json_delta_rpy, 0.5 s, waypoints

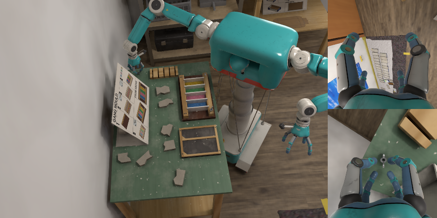R 284 -662 28, 0 1 -100, 91 41 0, 36, tips 0 -25 123, 25 0 123, 0 25 123, -25 0 123. L 399 419 145, 44 17 -88, -26 -92 -30, 124, tips 0 69 123, 68 0 123, 0 -69 123, -68 0 124. Base. Camera 1235 358 1509, -43 -38 -82, -54 84 -11

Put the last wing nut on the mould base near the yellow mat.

{"right": {"position": {"x": -1.5, "y": 4.3, "z": -33.5}, "rotation": {"roll": 0.0, "pitch": 0.0, "yaw": -1.3}, "thumb": {"thumb_x": 0.0, "thumb_y": 0.2, "thumb_z": -0.4}, "index": {"index_x": 0.6, "index_y": 0.0, "index_z": -0.3}, "middle": {"middle_x": 0.0, "middle_y": 0.1, "middle_z": 0.0}, "ring": {"ring_x": -0.1, "ring_y": 0.0, "ring_z": 0.0}}, "left": {"position": {"x": 0.0, "y": 0.1, "z": -0.1}, "thumb": {"thumb_x": 0.0, "thumb_y": 0.6, "thumb_z": -0.9}, "index": {"index_x": -0.1, "index_y": 0.0, "index_z": 0.1}, "middle": {"middle_x": 0.0, "middle_y": 0.3, "middle_z": 0.1}, "ring": {"ring_x": 0.3, "ring_y": 0.0, "ring_z": -0.2}}, "base": {"forward": -0.1, "left": -0.1, "turn_left": 0.0}}
